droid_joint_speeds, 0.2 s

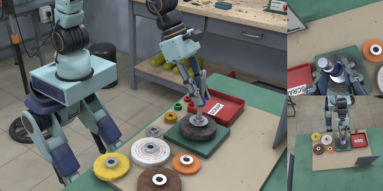R joints 6 9 7 113 -3 28 4, 574 4 159, 50 0 -86, -1 -100 -1, 27. Torso joints 289. Base. Camera 922 -691 630, -53 67 -53, 78 62 0

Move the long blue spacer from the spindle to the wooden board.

[0.02, -0.23, 0.01, -0.40, 0.09, 0.63, -0.08, 1.00, 0.000, 0.000, 0.000, 0.00]
